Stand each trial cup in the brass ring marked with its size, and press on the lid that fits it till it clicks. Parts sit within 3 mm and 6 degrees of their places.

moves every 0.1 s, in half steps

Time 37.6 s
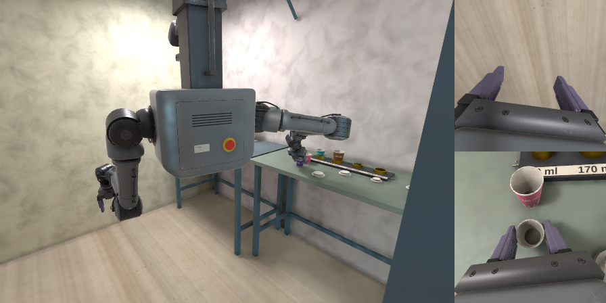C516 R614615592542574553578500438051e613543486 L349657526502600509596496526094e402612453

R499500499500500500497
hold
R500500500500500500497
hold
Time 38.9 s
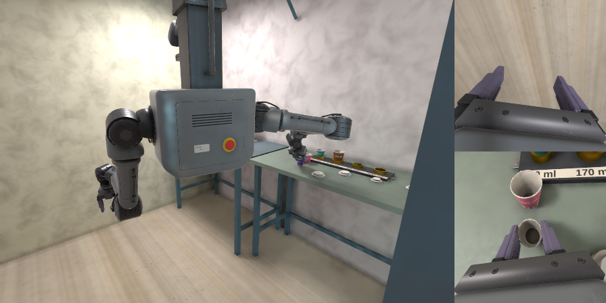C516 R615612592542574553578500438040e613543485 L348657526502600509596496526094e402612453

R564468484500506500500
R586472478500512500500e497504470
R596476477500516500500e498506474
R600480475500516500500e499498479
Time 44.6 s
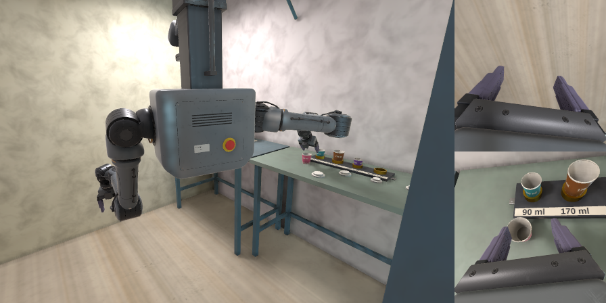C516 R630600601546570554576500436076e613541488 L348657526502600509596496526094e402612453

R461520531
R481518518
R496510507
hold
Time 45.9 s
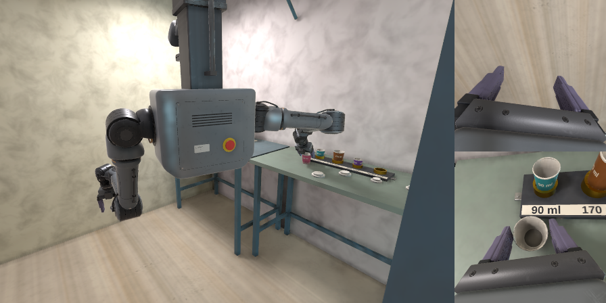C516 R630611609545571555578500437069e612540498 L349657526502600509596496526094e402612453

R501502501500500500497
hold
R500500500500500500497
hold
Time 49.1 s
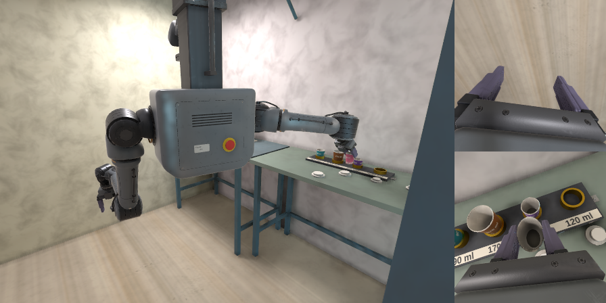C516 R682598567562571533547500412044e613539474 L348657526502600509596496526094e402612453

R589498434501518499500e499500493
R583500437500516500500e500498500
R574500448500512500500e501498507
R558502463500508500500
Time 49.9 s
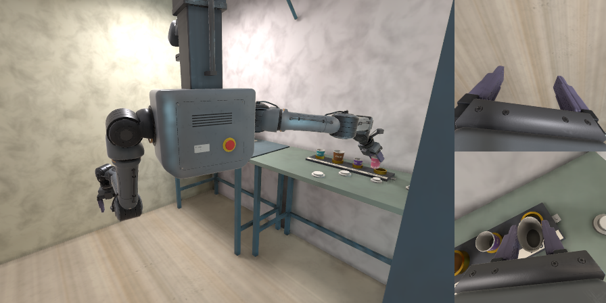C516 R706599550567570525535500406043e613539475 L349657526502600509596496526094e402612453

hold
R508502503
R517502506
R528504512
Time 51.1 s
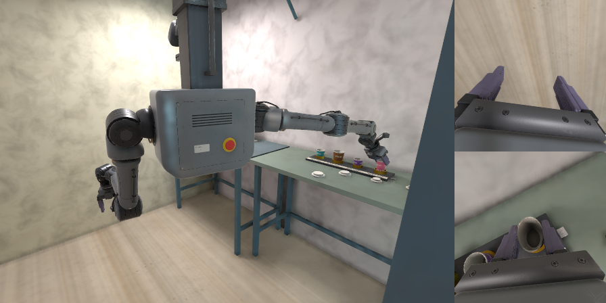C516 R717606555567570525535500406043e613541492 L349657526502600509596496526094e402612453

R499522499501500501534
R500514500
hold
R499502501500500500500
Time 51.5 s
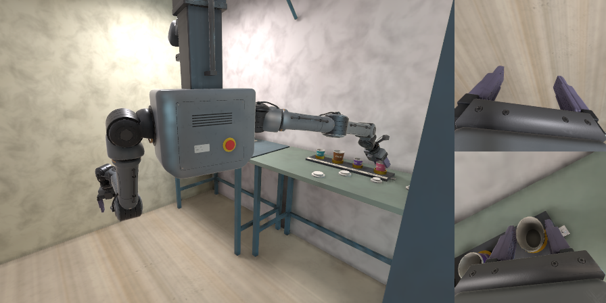C516 R717608555566571525535500406061e613542492 L349657526502600509596496526094e402612453

hold
hold
hold
hold
R492492494
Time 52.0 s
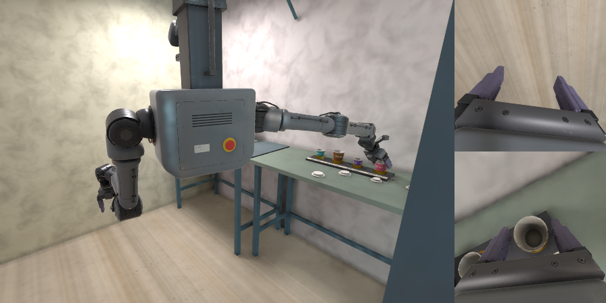C516 R717608555566571525535500406077e613542492 L349657526502600509596496526094e402612453

R479484487500502500500e503498456
R460484463499504499500e500502418
R443488447500506497482
R433502431502508496500
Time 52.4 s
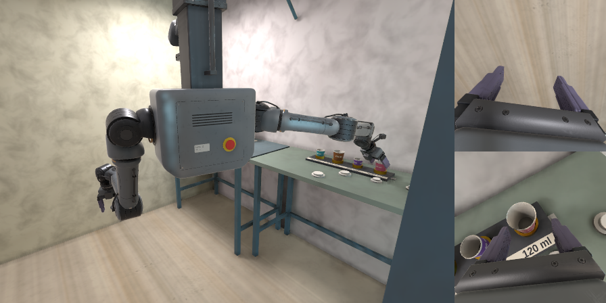C516 R707605546568569523532500405077e613542476 L349657526502600509596495526094e402612453

R432516427502508496500
R439526431501506499500
R451530444500506500500
R470528462500504500500e489492464
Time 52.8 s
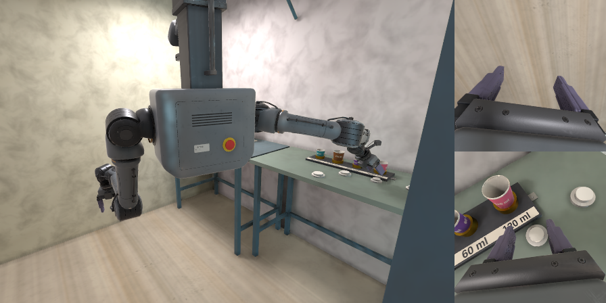C516 R695610532571568520527500404059e608542456 L348657526502600509596496526094e402612453

R487520480e495490483
R496510490e499492496
R499504499
hold
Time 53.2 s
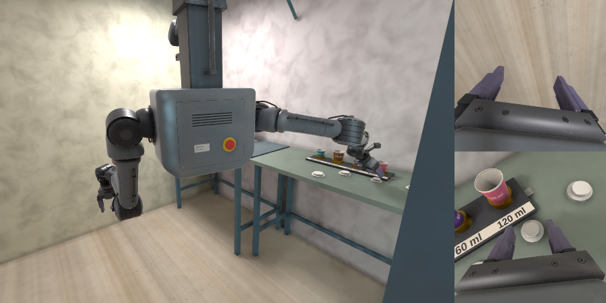C516 R694612531571568520527500404059e607540454 L349657526502600509596496526094e402612453

hold
R506510500
R513518502e506496516
R517524506e512486527
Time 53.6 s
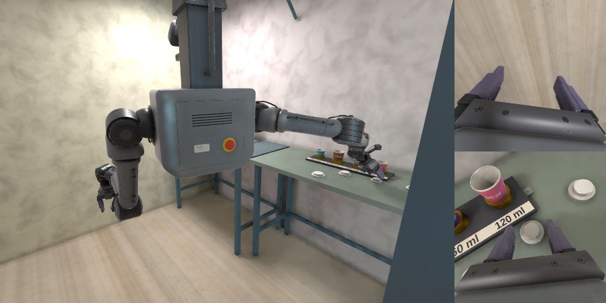C516 R695615531571568520527500404059e608540456 L349657526502600509596496526094e402612453

R517526506500500500481e509496524
R514520503e505504517
R507514502
R503506500
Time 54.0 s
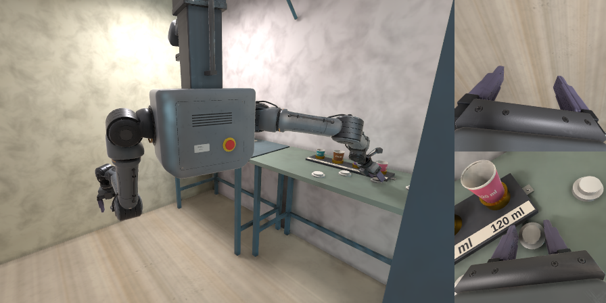C516 R698619532571568520527500404042e609540460 L349657526502600509596496526094e402612453

hold
hold
R500500500500500500491
hold
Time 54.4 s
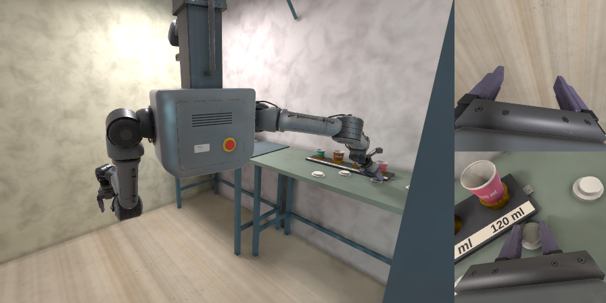C516 R698619532570568520527500404034e609540460 L349657526502600509596496526094e402612453

hold
hold
R500500500500500500496
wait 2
R500486503
R498470510
R492452532500496500500
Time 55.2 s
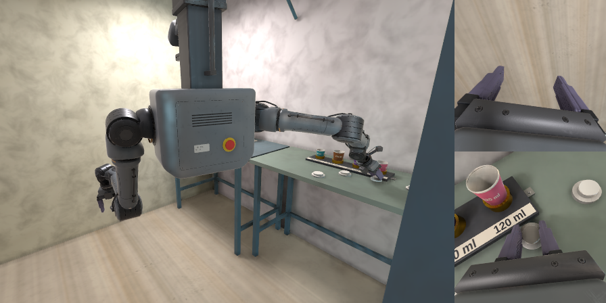C516 R698616532570568520527500404034e610539460 L349657526502600509596496526094e402612453

R485440560500490500500
R479442583500486500500e509486530
R478448594500482500500
R478456602500480500500
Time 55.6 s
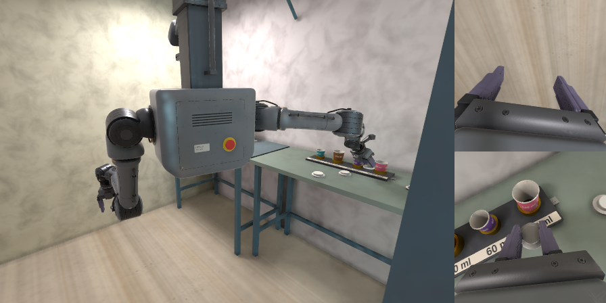C516 R694603549568568527536500407034e612535466 L349657526502600509596496526094e402612453

R481466603500482500500
R485476596500484500500e511498558
R490484583500488500500e506504557
R496496558500494500500
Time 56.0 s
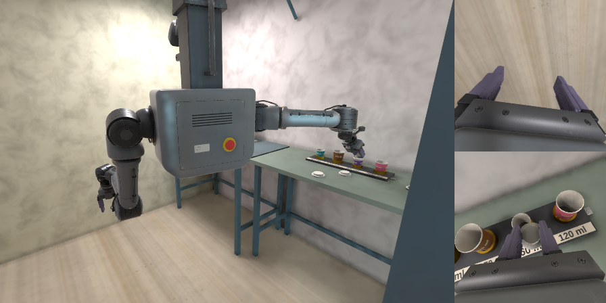C516 R690598570564568535547500412034e614533479 L349657526502600509596496526094e402612453

R500502535501498499500
R502502514
R501502501
hold
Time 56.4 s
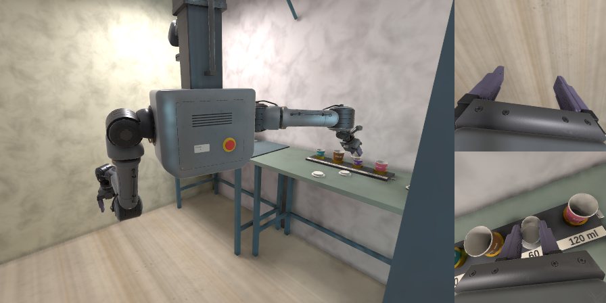C516 R691598574564568535548500412034e614533483 L349657526502600509596496526094e402612453

hold
R508502506
R518504511
R526506517
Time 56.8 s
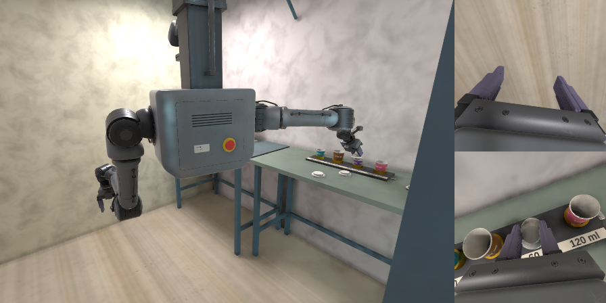C516 R692599575564568536548500412034e614534486 L349657526502600509596496526094e402612453

R531510515
R521516511
R511518506
R504520502499500501500
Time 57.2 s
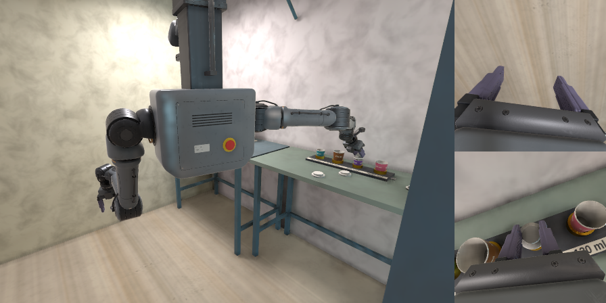C516 R697602578564568536548500412034e614534492 L349657526502600509596496526094e402612453

R500518500
R497518500
R499518499
R494524497e500510497
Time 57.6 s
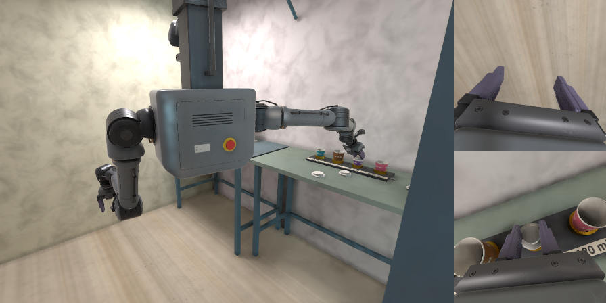C516 R697604578564568535548500412034e613535492 L349657526502600509596495526094e402612453

R493530496e499518499
R492536494e499514501
R490542495e498508510
R490542495e498508510
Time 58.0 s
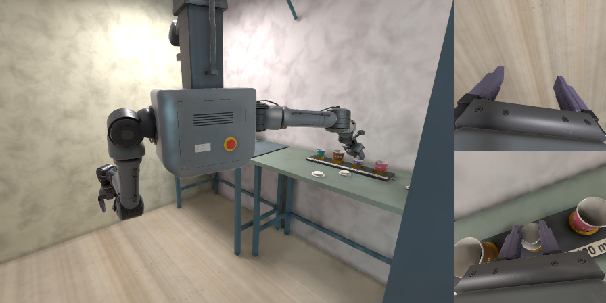C516 R697604578566566536548500412034e613536491 L350658526503600509596495526094e402612453

R490542495497498506500e498508513
hold
hold
R492530497
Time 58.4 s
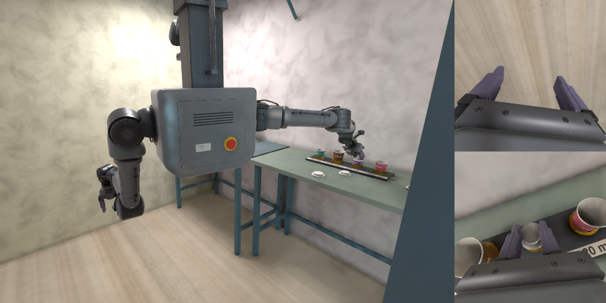C516 R698604578566566536548500412034e614536490 L350658526503600509596495526094e402611453

R493520498
R496508498
R497500500498498504519
R499498501
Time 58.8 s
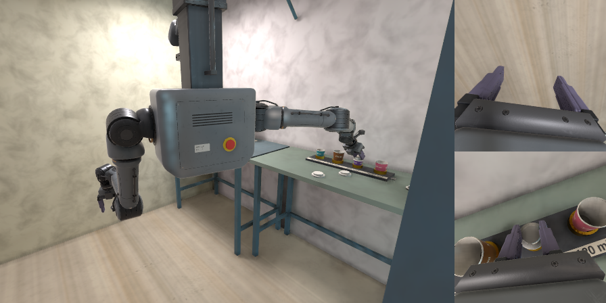C516 R697604578564568536549500413034e613536492 L349657526502600509596495526094e402612453

R499498501499500501500
hold
hold
hold
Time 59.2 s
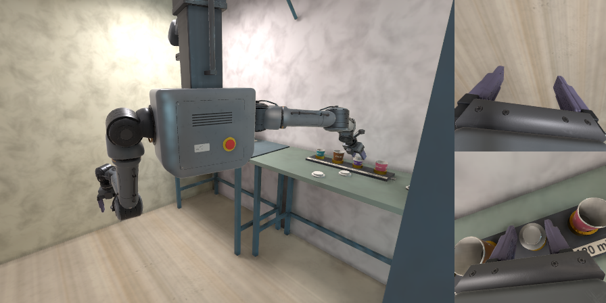C516 R697604578564568536549500413053e613535492 L349657526502600509596496526094e402612453

hold
R501500499
hold
hold
hold
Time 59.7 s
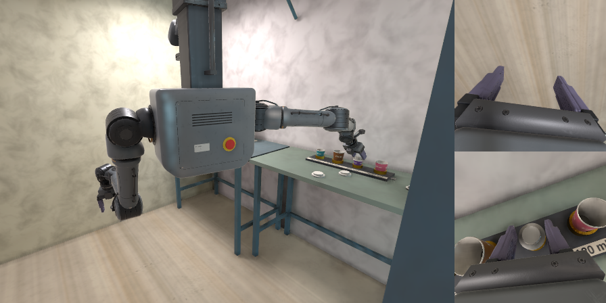C516 R697604578564568536548500413053e613535492 L349657526502600509596496526094e402612453

R492498494
R479496487
R461498473
R445502461500502503518e501502434
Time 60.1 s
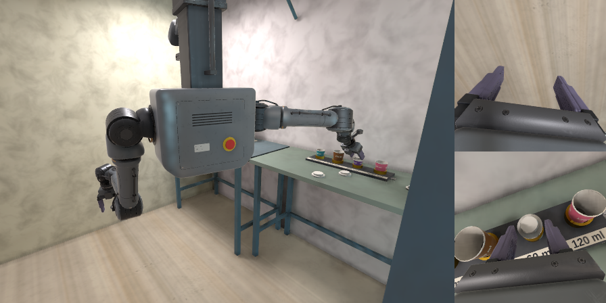C516 R691603574564568535548500412053e614534486 L349657526502600509596495526094e402612453

R432510451
R424516448499502501500
R423522446497502503500e491498435
R425526449498502504500e488506440
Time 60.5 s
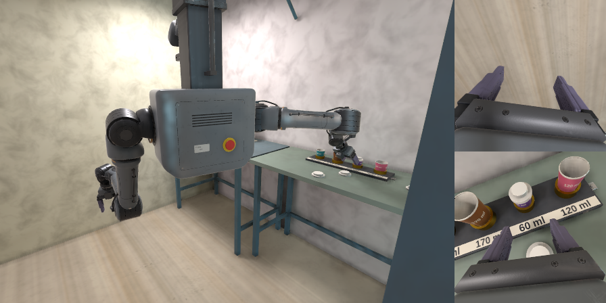C516 R675607562563570533547500412071e612534471 L349657526502600509596496526094e402612453

R437524455500502503500e488506449
R449524463499502501500
R467520476
R483514488
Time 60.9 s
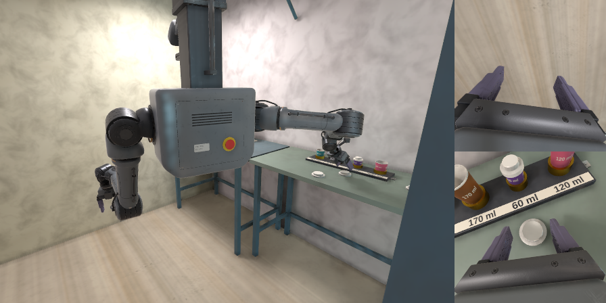C516 R665611556563570532546500411071e610535462 L348657526502600509596496526094e402612453

R496508496
hold
hold
hold
R506510503
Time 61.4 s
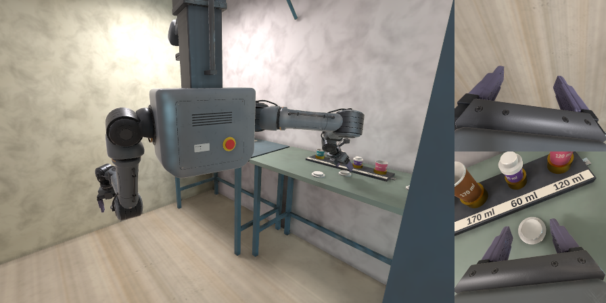C516 R665612555563571532546500411071e610535462 L349657526502600509596496526094e402612453

R511518506
R514524509
R514528509500500500481
R513522505e502510511
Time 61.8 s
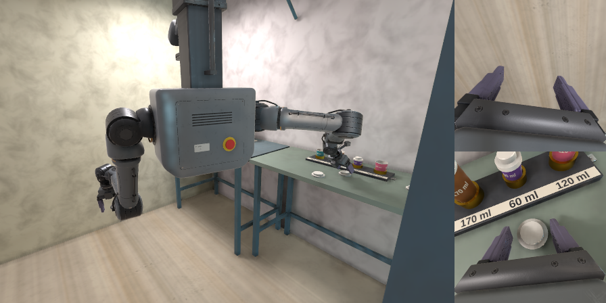C516 R668617557563571532546500411071e611536465 L349657526502600509596496526094e402612453

R508512503e501510504
R503506503
hold
R500500500
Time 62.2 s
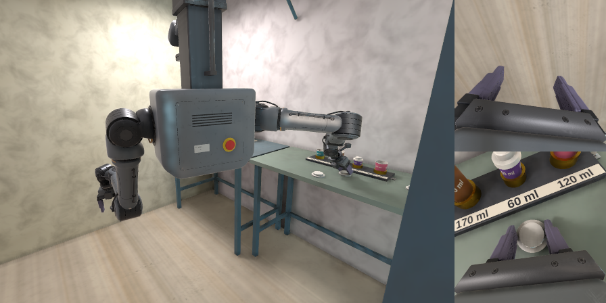C516 R669619557563571532546500411052e611538466 L349657526502600509596496526094e402612453

R501500499500500500490
hold
hold
hold
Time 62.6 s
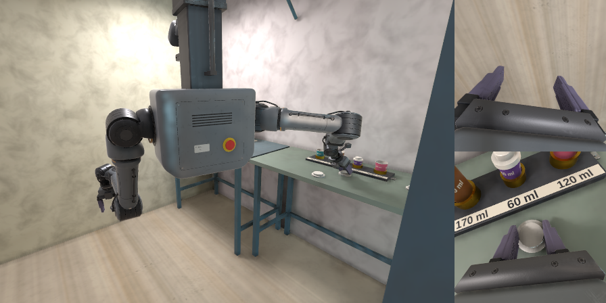C516 R669619557563571532546500411046e611538466 L349657526502600509596496526094e402612453

R503486500
R511470498
R534452493500502500500
R557438488500506500500e499488499
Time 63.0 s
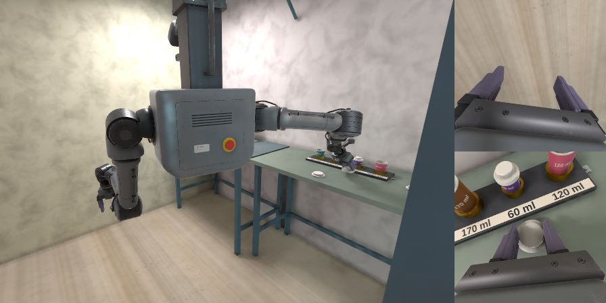C516 R674611556563571532545500411046e611535465 L348657526502600509596496526094e402612453

R577432486500508500500
R587436485500510500500
R591444486500510500500
R595454488500510500500
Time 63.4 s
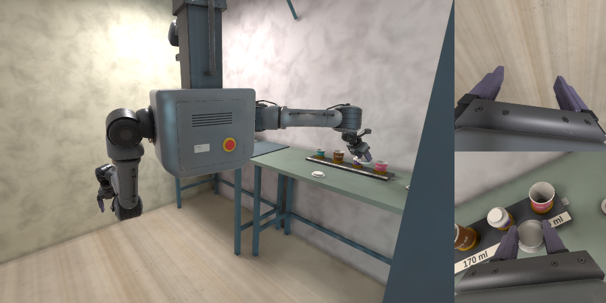C516 R693598553565571527538500408046e612531469 L349657526502600509596495526094e402612453

R591468492500508500500e508498547
R581484493500506500500
R558498498
R534504501
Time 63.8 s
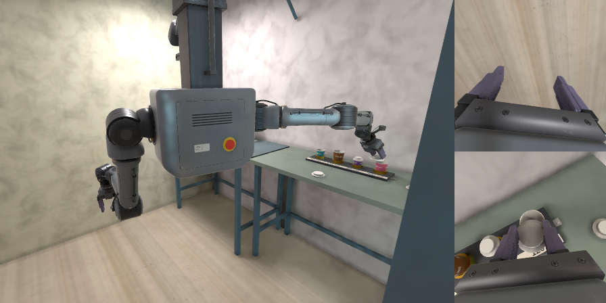C516 R709595552566571525535500406046e614531479 L349657526502600509596496526094e402612453

R514504501
R504502499
hold
hold
R508502503
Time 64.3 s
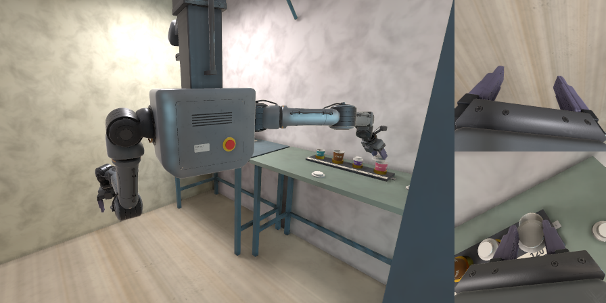C516 R710595552566571525535500406046e614531481 L349657526502600509596496526094e402612453

R520506506
R528508512
R531510512
R522514509
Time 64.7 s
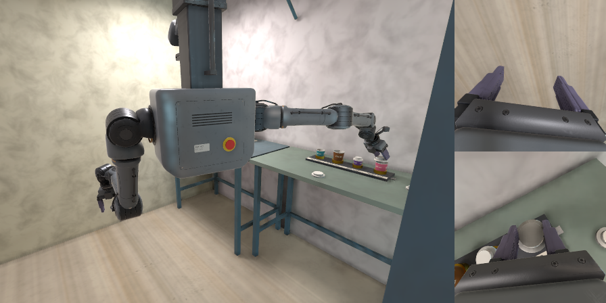C516 R715597554566571525535500406046e614533489 L349657526502600509596496526094e402612453

R513518505
R504520502
R500520500
R497520500
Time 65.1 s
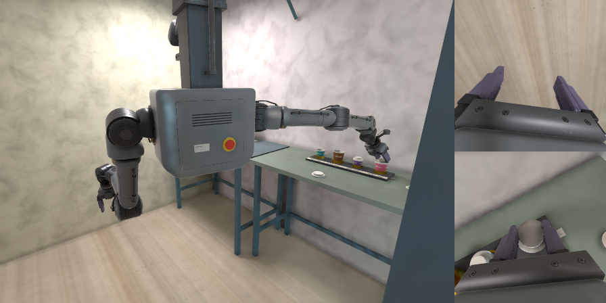C516 R717601554566571525535500406046e614535492 L349657526502600509596496526094e402612453

R496522498
R493532496500500500500
R490538495
R490540495
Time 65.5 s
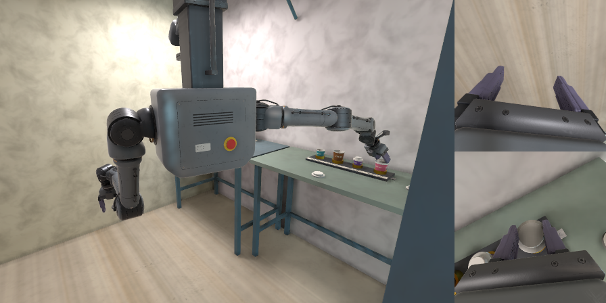C516 R717601555568569525534500406046e614535489 L350658526503600509596495526094e402612453

hold
hold
R492528497
R494518497
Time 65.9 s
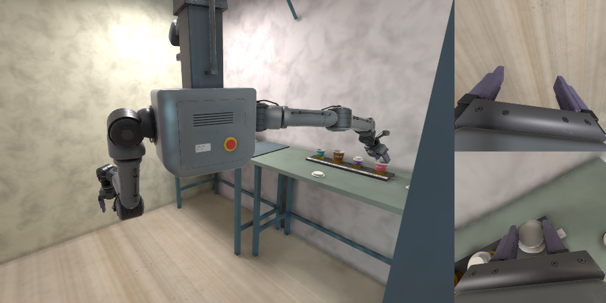C516 R717602554568569525535500406046e614535489 L350658526503600509596495526094e402612453

R496508498
R497500500498500504519
hold
R500498500
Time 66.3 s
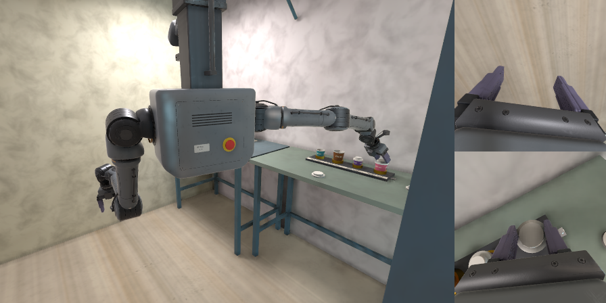C516 R717601555566571525535500406057e614535492 L348657526502600509596496526094e402612453

hold
hold
hold
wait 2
R495490494e501500480
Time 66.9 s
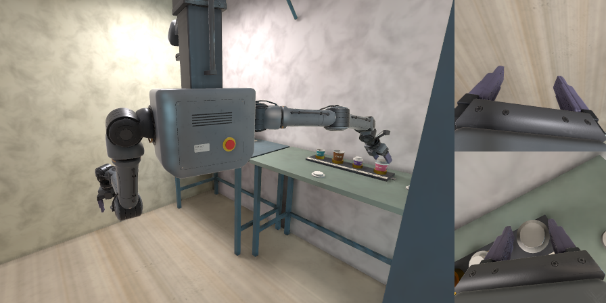C516 R717601554566571525535500406065e614534492 L349657526502600509596496526094e402612453

R485480484
R482474454499504499500
R481474427500510497500
R488486408502512496500
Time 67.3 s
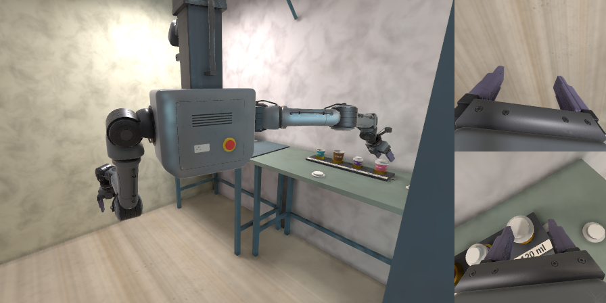C516 R713595543569570522530500405065e614532478 L349657526502600509596496526094e402612453

R497502397502514496500e486498415
R507516396500516497500e487512430
R512526399500516497500
R521536402502516496500
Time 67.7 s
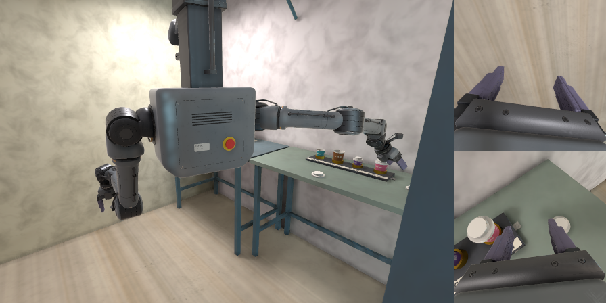C516 R714599520573567514519499402065e611533462 L349657526502600509596496526094e403611453

R526544408502514496500
R530550426500512497500
R529548449500510497500
R522538474
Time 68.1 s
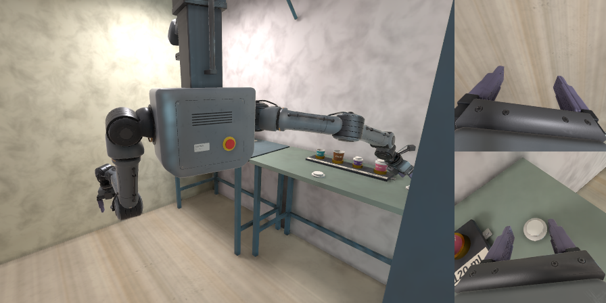C516 R720610506575566508510500401065e609538459 L349657526502600509596496526094e402611453

R516524491
R509512497
hold
hold
hold
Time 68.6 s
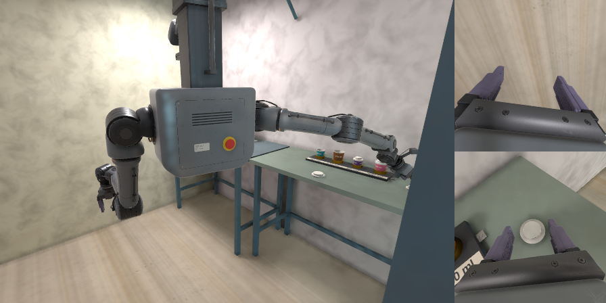C516 R722612505575566508511500401065e610540461 L349657526502600509596496526094e402611453

R506510500
R513520502
R515524502
R517524503500500500481
